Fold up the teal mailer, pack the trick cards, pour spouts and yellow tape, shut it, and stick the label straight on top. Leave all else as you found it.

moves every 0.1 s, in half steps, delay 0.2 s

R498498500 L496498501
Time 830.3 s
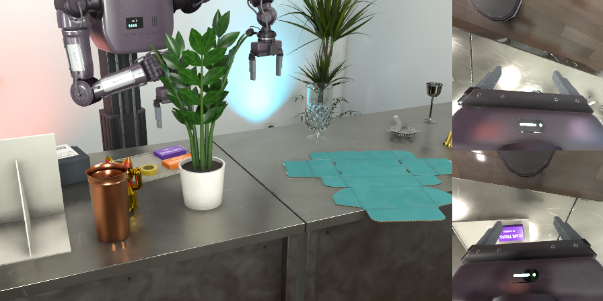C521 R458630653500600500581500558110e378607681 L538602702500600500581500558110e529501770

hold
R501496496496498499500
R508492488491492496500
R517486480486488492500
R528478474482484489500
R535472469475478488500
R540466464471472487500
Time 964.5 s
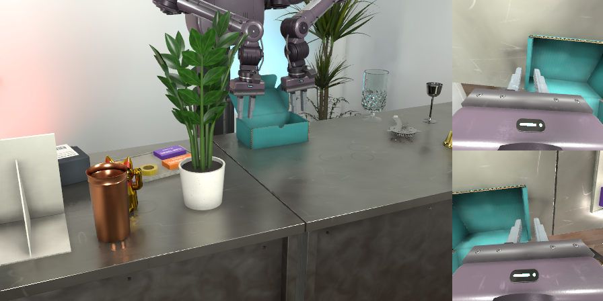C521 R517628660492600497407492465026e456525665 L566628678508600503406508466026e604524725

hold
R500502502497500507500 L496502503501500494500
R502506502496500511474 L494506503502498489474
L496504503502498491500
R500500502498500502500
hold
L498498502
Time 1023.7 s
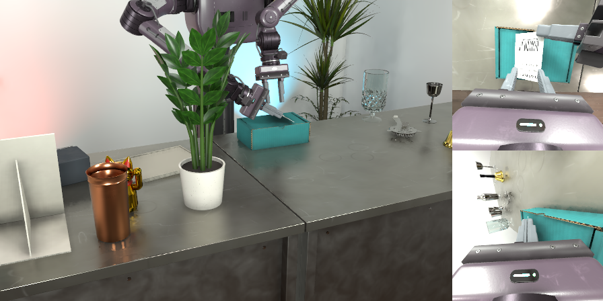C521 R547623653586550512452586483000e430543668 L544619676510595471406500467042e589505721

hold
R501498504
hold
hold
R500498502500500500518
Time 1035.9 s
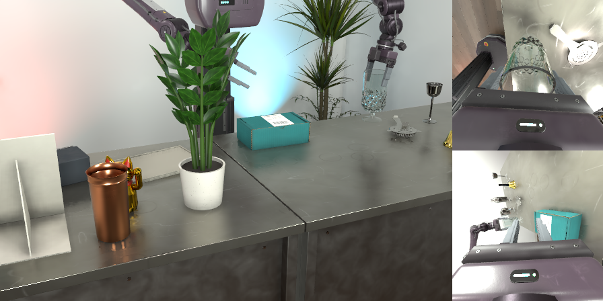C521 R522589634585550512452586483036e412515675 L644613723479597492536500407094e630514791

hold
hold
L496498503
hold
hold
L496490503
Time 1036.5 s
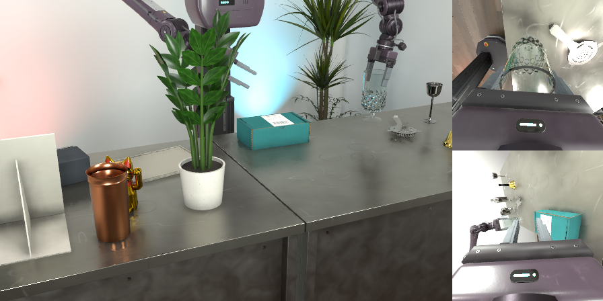C521 R522589634585550512452586483036e412515675 L644613723479598492536500407094e630514791

L496482503
L498474498
L496476499
L491480494
L482486489
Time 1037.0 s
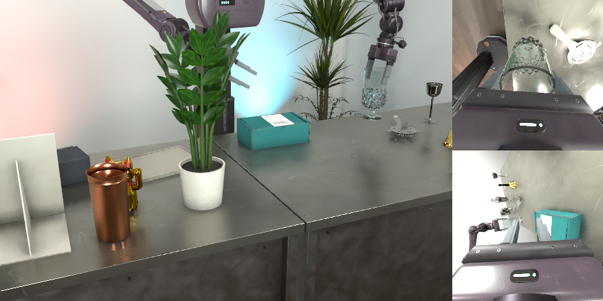C521 R522589634585550512452586483036e412515675 L644610723479598492536500407094e630514792

L471492479
L464494472
L456494464
L449496457
L442496452498500500500
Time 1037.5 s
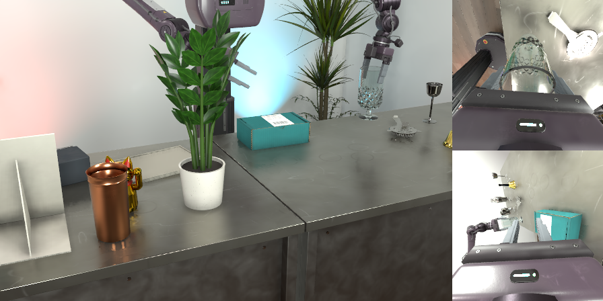C521 R522589634585550512452586483036e412515675 L637610716480598492536500407094e630513788

L437494449
L432494446
L432494442
L429494440
L429494440
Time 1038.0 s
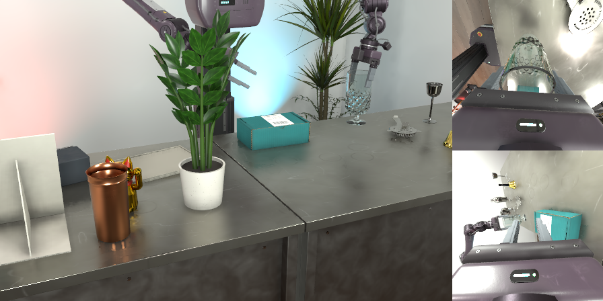C521 R522589634585550512452586483036e412515675 L620610700479598492537500407094e630513775

L429496440
L432496442e482494428
L434494445
L437494449
L442496454
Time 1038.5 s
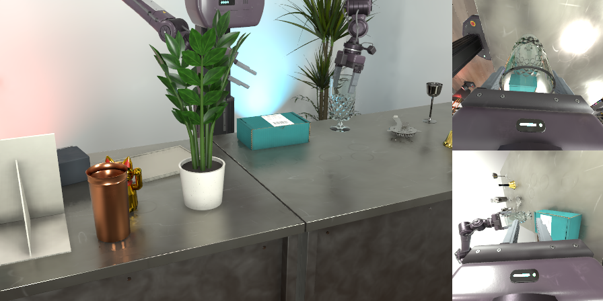C521 R522589634586550512452586483036e412515675 L601610683479598492536500407094e626512758

L449494457
L456494464
L462494471
L473494479
L481494487
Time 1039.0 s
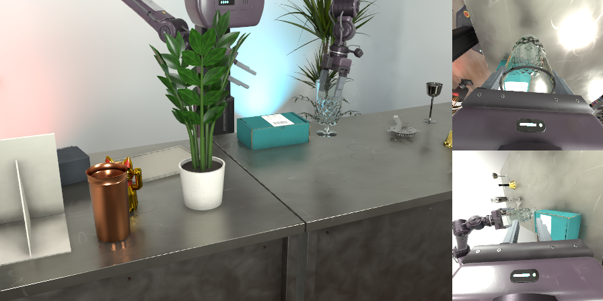C521 R522589634586550512452586483036e412515675 L588610671479598492537500407094e620514744

hold
L498496502
hold
hold
L498494502
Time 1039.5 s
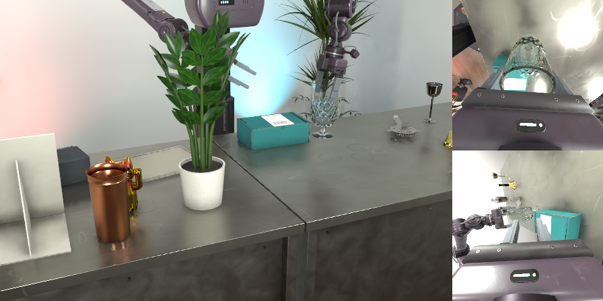C521 R522589634586550512452586483036e412515675 L586610669479598492536500407094e619514742

hold
L498498502
L501504504
L501508504
L501506504
L501502504
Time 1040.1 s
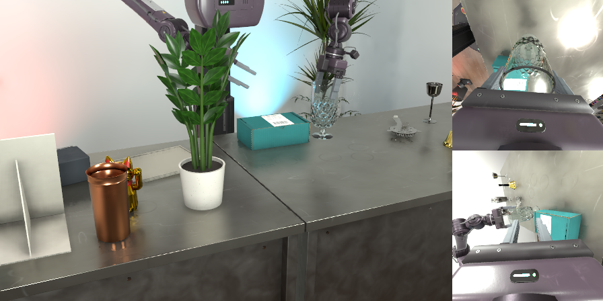C521 R521589634586550512452586483036e412515675 L585612669479598492536500407094e619515742

hold
L498500502500500500516
hold
hold
hold
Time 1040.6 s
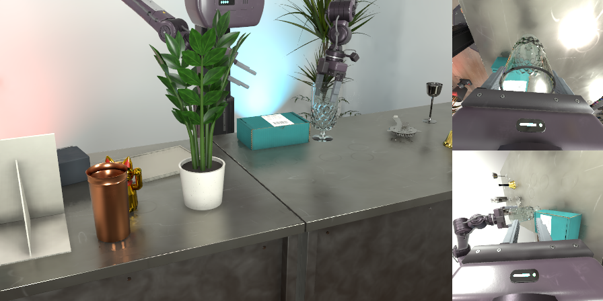C521 R522589634586550512452586483036e412515675 L585613669479598492536500407094e619516741

hold
hold
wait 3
L501498504
L503500506
hold
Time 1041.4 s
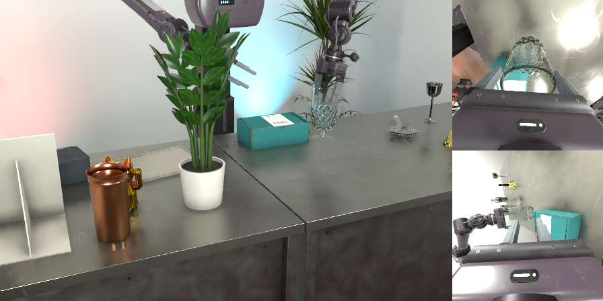C521 R521589634586550512452586483036e412515675 L585613669479598492536500407110e619516741

hold
hold
R489498504500500500540 L500482502
R477496507500500500540 L500462502e498480498
R467494508500500500540 L498444502e500470502
R459494510500500500540 L499434504e498470502
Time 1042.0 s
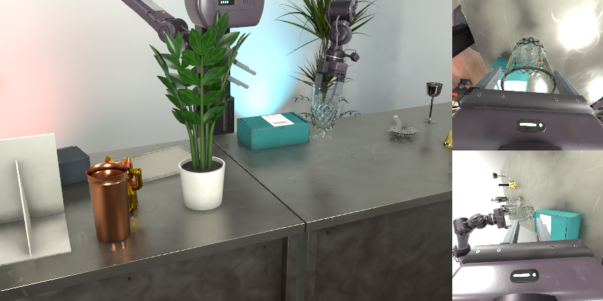C521 R520589634586550512452586483036e410515677 L586611669479597492536500407110e619514742

R451494510500500500540e472508522 L498428502e498468502
R447496510500500500540 L501430506
R445496509500500500537 L514440518
R445494509 L525454536
R447494510 L540470558
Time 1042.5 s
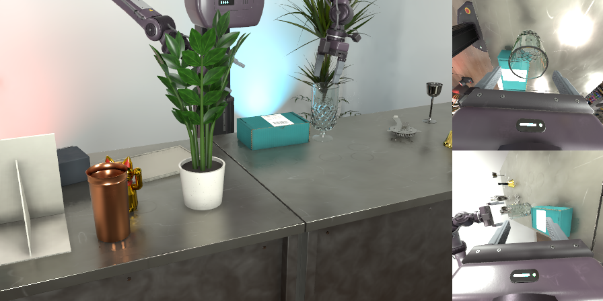C521 R507588636586550512452586483076e401515684 L586593670479598492536500407110e621505747

R449494512 L547484574
R453494511 L548492578
R459494510 L543496573
R467496506 L531500557
R474498505 L521500537
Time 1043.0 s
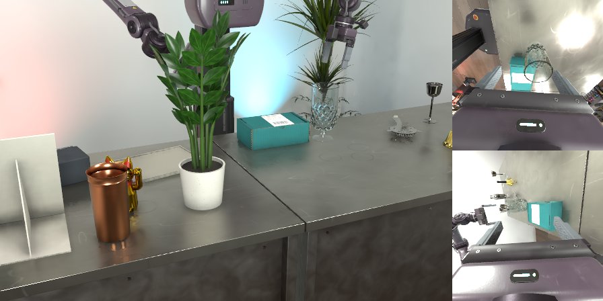C521 R493586638586550512452586483110e393516692 L597587687479597491537499407110e628506766

R486498501 L509498517
hold
L498500502
hold
R499498504
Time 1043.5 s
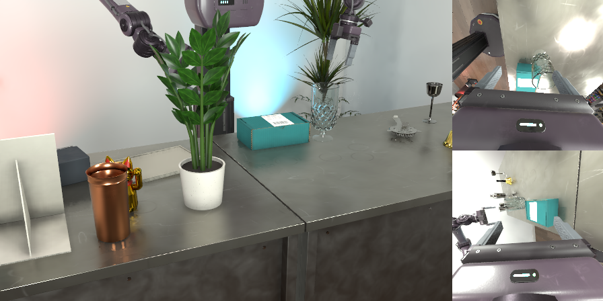C521 R488586638586550512452586483110e392516693 L601587693479597492536500407110e629507771

hold
R497498505
R497498505
hold
hold
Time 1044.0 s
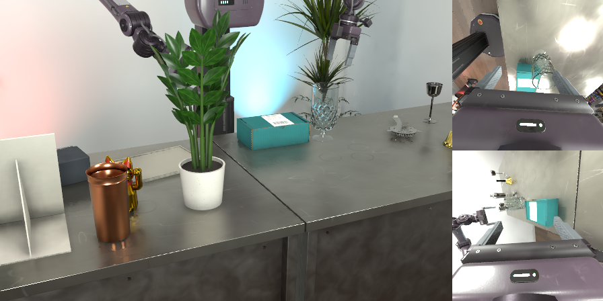C521 R488586638586550512452586483110e391516694 L601587694479598492536500407110e629507771

hold
hold
hold
hold
hold
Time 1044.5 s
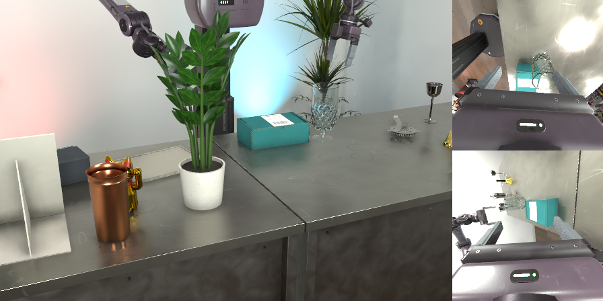C521 R488586638586550512452586483110e391516694 L601587693479598492536500407110e629507771

hold
hold
hold
hold
hold
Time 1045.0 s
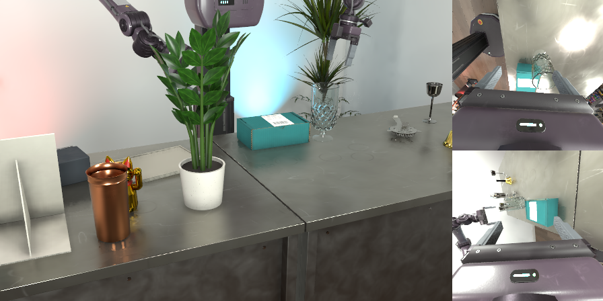C521 R488586638586550512452586483110e391516694 L601587693479598492536500407110e629507771

done
